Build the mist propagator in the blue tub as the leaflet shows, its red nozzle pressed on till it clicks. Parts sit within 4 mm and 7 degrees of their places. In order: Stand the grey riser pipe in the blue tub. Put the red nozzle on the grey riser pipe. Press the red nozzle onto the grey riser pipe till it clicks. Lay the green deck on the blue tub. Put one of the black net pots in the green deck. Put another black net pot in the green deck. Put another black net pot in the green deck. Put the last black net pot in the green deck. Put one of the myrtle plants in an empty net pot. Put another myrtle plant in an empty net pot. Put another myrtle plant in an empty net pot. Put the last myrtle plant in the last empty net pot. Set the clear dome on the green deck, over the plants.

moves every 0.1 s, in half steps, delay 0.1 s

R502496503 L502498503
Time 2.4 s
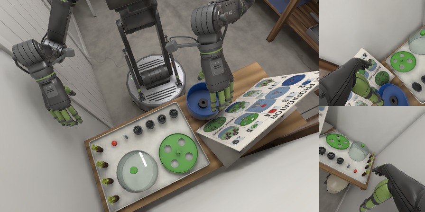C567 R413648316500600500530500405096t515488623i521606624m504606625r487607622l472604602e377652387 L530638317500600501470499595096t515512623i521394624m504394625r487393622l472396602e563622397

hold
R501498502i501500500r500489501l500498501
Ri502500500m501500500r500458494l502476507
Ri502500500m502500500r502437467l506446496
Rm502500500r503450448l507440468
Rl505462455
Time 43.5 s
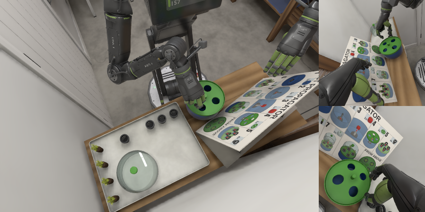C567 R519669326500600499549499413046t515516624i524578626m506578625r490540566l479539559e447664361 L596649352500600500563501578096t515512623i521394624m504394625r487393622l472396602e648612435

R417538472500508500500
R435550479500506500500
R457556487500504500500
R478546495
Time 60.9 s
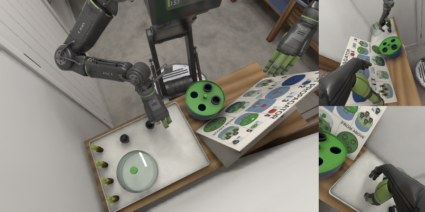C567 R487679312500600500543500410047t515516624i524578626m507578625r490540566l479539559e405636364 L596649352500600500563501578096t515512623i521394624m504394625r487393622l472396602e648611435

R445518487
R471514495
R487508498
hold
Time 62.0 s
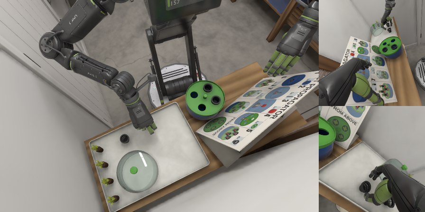C567 R475684308500600500543500410047t515516624i524578626m507578625r490540566l479539559e398629369 L596649352500600500563500578096t515512623i521394624m504394625r487393622l472396602e648611435

hold
hold
R500512500
R499524498
R499528498
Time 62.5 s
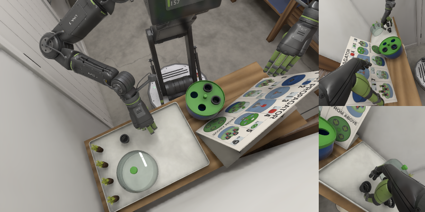C567 R475685308500600500543500410047t515516624i524578626m507578625r490540566l479539559e398629369 L596649352500600500563500578096t515512623i521394624m504394625r487393622l472396602e648611435

R498526501
R499516503
hold
hold
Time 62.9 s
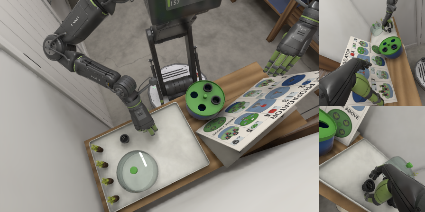C567 R475691308500600500543500410047t515516624i524578626m507578625r490540566l479539559e399632370 L596649352500600500563500578096t515512623i521394624m504394625r487393622l472396602e648611435

Rt500506500i500494500m500495500
hold
Rt500506500i500494500m500495500
Rt500505500i500493500m500495500
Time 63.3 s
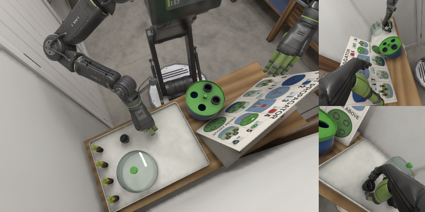C567 R475691308500600500543500410037t515521624i524573626m507573625r490540566l479539559e399632370 L596649352500600500563500578096t515512623i521394624m504394625r487393622l472396602e648611435

Rt500504500i500494500m500495500
Rt501500500i499498500m500499500
Rt501506499i499498499m500499499r500500499
Rt501508499i499497499m500499499r500500497l500500498
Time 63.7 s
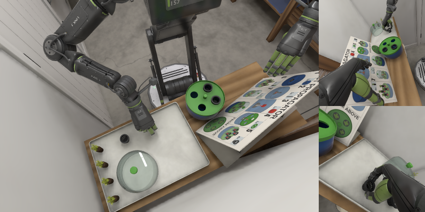C567 R475691308500600500543500410034t515521625i524570626m507571626r490540566l479539559e399632370 L596649352500600500563500578096t515512623i521394624m504394625r487393622l472396602e648611435

Rt500508498i500496499m500497499
Ri500495499r500500497l501500497
Rr500500497
Rt501506499l501501498
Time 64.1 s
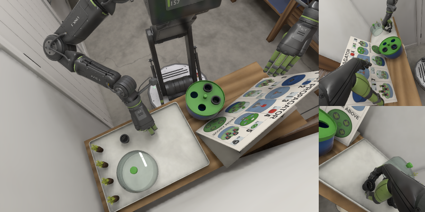C567 R475691308500600500543500410033t515523624i524570626m507571625r490540563l479539556e399632370 L596649352500600500563500578096t515512623i521394624m504394625r487393622l472396602e648611435

hold
R499496503r500501498l500501498
R501486502
R505474504
R524460516
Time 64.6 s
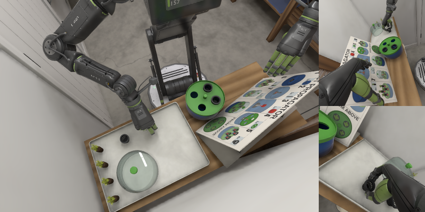C567 R475689308500600500543500410033t515522624i524569626m507571625r490541560l479540554e399631370 L596649352500600500563500578096t515512623i521394624m504394625r487393622l472396602e648611435

R546448528
R564442536
R573442542
R579446545
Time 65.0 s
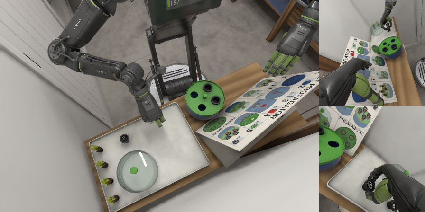C567 R486678314500600500543500410033t515522624i524569626m507571625r490541560l479540554e402634366 L596649352500600500563500578096t515512623i521394624m504394625r487393622l472396602e648611435

R582448548e572544449
R583452547500498500500
R583458547
R585464551
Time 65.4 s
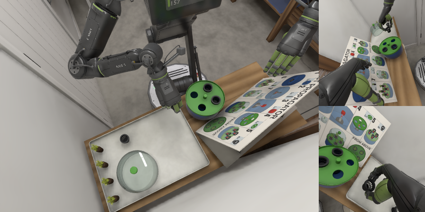C567 R502669323500600500544500410033t515522624i524569626m507571625r490541560l479540554e418644356 L596649352500600500563500578096t515512623i521394624m504394625r487393622l472396602e648611435

R583472550
R575492545
R563514537
R535524523
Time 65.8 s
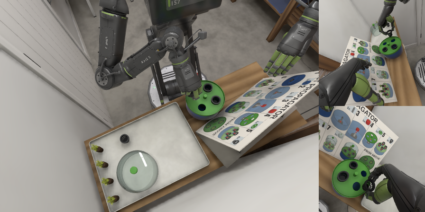C567 R521665334500600500544500410033t515522624i524569626m507571625r490541560l479540554e441652348 L596649352500600500563501578096t515512623i521394624m504394625r487393622l472396602e648611435

R512524512
R500516504
hold
hold
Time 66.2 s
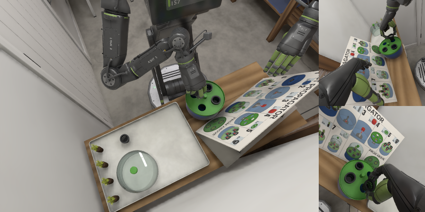C567 R525669336500600500544500410033t515522624i524569626m507571625r490541560l479540554e446655350 L596649352500600500563500578096t515512623i521394624m504394625r487393622l472396602e648611435

hold
hold
R497498502
R494498501
hold
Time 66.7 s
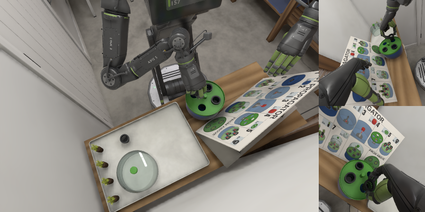C567 R525669336500600500544500410033t515522624i524569626m507571625r490541560l479540554e445655350 L596649352500600500563501578096t515512623i521394624m504394625r487393622l472396602e648611435

hold
hold
R498508501
R497520502
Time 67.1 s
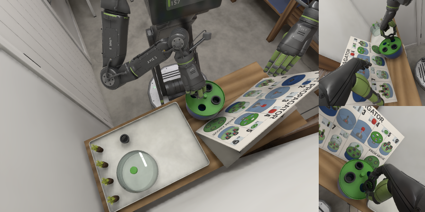C567 R525669336500600500544500410033t515522624i524569626m507571625r490541560l479540554e445655350 L596649352500600500563501578096t515512623i521394624m504394625r487393622l472396602e648611435

R497530502e485502509
R497532502
R498530501
R498524501t500505499i499497499r500501499
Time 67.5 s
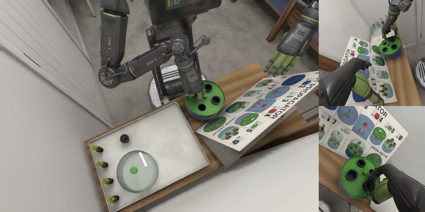C567 R524676336500600500544500410033t515522624i524569626m507571625r490541560l479540554e442656352 L596649352500600500563501578096t515512623i521394624m504394625r487393622l472396602e648611435

R498512501t500502500i500499500m500499500r500501500
Rt500499500i500501500m500501500r500499500
Rt500497500i500503500m500503500r500499500
Rm500503500
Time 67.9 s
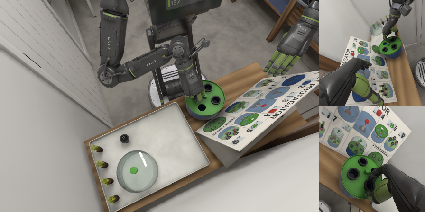C567 R525679336500600500544500410035t515521624i524570626m507571625r490541559l479540554e441657354 L596649352500600500563501578096t515512623i521394624m504394625r487393622l472396602e648611435

hold
Rt501500500i500503500r500500502l500500502
Rt500501500i500502500r500500504l500499504
Rr500500504
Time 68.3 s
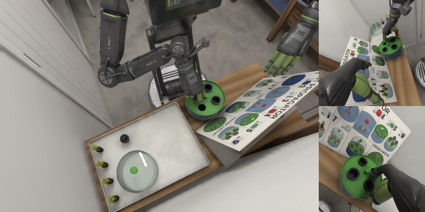C567 R524678336500600500544500410039t515519624i524574626m507574625r490540560l479540555e441657354 L596649352500600500563501578096t515512623i521394624m504394625r487393622l472396602e648611435

Rr500500504l501499503
Rl500500502
R497496502l500500502
R498486501r500500501
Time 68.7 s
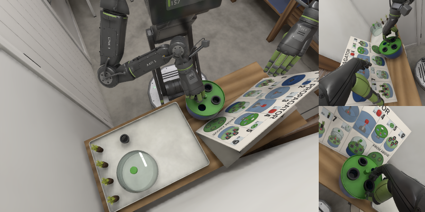C567 R524678336500600500544500410039t515520624i524574626m507574625r491540565l479539559e441657354 L596649352500600500563501578096t515512623i521394624m504394625r487393622l472396602e648611435

R496476500t500496500i499503500m500504500
R481472493
R461474482i500503500
R434486465
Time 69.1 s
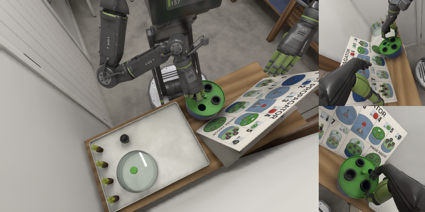C567 R522674335500600500544500410045t515517624i523577626m507577625r491540566l479539560e441655352 L596649352500600500563501578096t515512623i521394624m504394625r487393622l472396602e648611435

R413496455
R401502450e388444524
R401506450e391434532
R401510450
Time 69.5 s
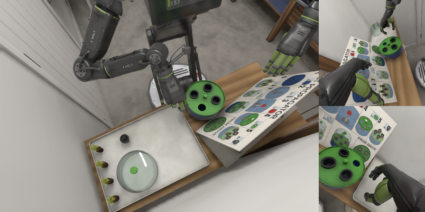C567 R504673325500600500544500410046t515516624i524578626m507578625r491540566l479539560e421647355 L596649352500600500563501578096t515512623i521394624m504394625r487393622l472396602e648611435

R402510448
R400512449
R400512449
R402514448
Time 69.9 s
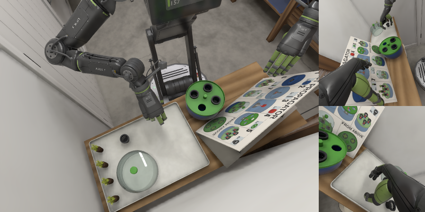C567 R482676314500600500544500410046t515516624i524578626m507578625r491540566l479539560e402631364 L596649352500600500563500578096t515512623i521394624m504394625r487393622l472396602e648611435

R403516449
R403516449500502500500
R403516449
R411518454
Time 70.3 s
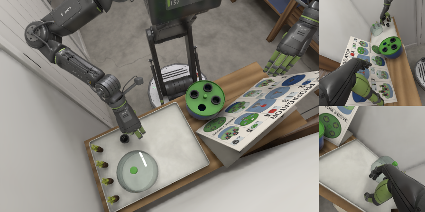C567 R461680302500600501544500410046t515516624i524578626m507578625r491540566l479539560e393617371 L596649352500600500563500578096t515512623i521394624m504394625r487393622l472396602e648611435

R421518459
R444516471
R468512482
R486506492
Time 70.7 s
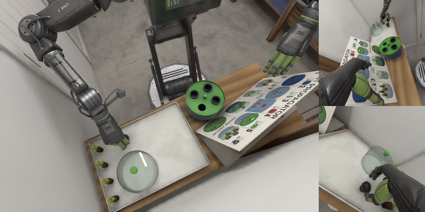C567 R447684294500600501544501410046t515516624i524578626m507578625r491540566l479539560e391613373 L596649352500600500563500578096t515512623i521394624m504394625r487393622l472396602e648611435

hold
hold
hold
hold
hold
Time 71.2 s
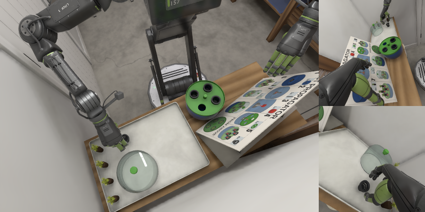C567 R445684293500600501544500410046t515516624i524578626m507578625r491540566l479539560e391613373 L596649352500600500563500578096t515512623i521394624m504394625r487393622l472396602e648611435

R502498503
R504498502
hold
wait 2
R503510505497500499500
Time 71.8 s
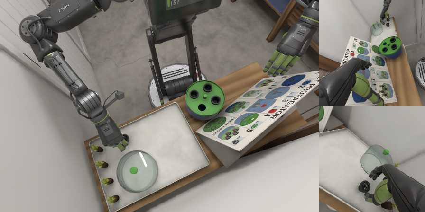C567 R446684293500600501544500410046t515516624i524578626m507578625r491540566l479539560e391613373 L596649352500600500563500578096t515512623i521394624m504394625r487393622l472396602e648611435

R507522507
R506528506
R501526502
R501516502
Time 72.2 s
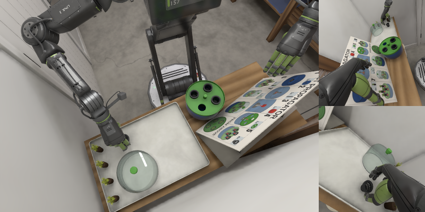C567 R447688294500600499544499410046t515516624i524578626m507578625r491540566l479539560e392615373 L596649352500600500563500578096t515512623i521394624m504394625r487393622l472396602e648611435

hold
R499498503
Rt500506500i500494500m500495500
hold
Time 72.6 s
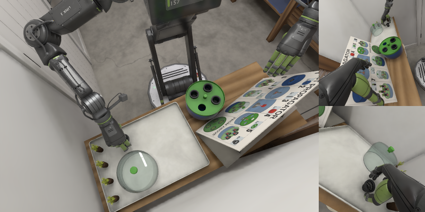C567 R447691294500600499544499410046t515516624i524578626m507578625r491540566l479539560e392617372 L596649352500600500563500578096t515512623i521394624m504394625r487393622l472396602e648611435

Ri500494500m500495500
Rt500504500i500494500m500495500
Rt500504500i500494500m500495500
Rt500499500i500499500m500499500
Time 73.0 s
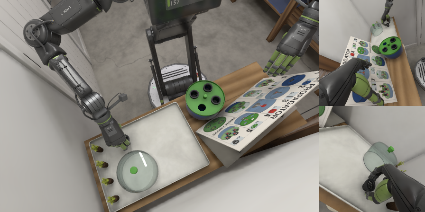C567 R447691294500600499544499410035t515522624i524571626m507572626r491540566l479539560e392617372 L596649352500600500563500578096t515512623i521394624m504394625r487393622l472396602e648611435

Rt501505499i499498499m499499499r500500499l500500499
Rt501507499i499498499m499498499r500500497l501500497
Rt501508499i499496499m500497499
Rr500500497l501500497
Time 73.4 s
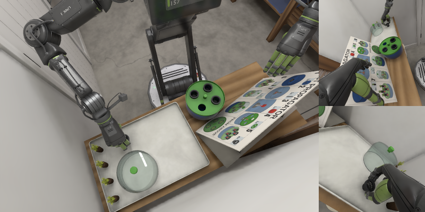C567 R447691294500600499544499410033t515522624i524570625m506571625r491540565l479539558e392617372 L596649352500600500563500578096t515512623i521394624m504394625r487393622l472396602e648611435

Rt500506499r499500497l500500498
Rl500500498
Rr500501498l500501498
R501496502
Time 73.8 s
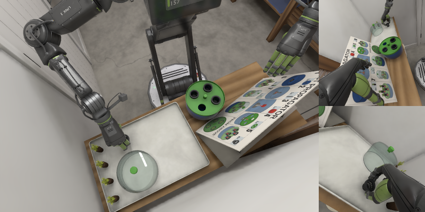C567 R447691294500600499544499410033t515522624i524570625m507571625r490540561l479539555e392617372 L596649352500600500563500578096t515512623i521394624m504394625r487393622l472396602e648611435

R501484502
R507470503
R528456511500498500500
R554446519500496500500
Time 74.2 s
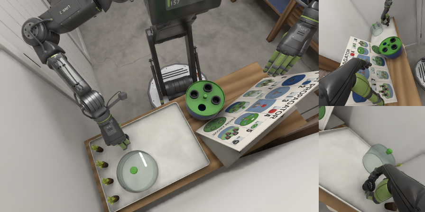C567 R448687294500600500544499410033t515522624i524570625m507571625r491541560l479540554e392615373 L596649352500600500563500578096t515512623i521394624m504394625r487393622l472396602e648611435

R577444525500492500500
R592452530500490500500
R598460533500490500500
R601464534500490500500e533546463
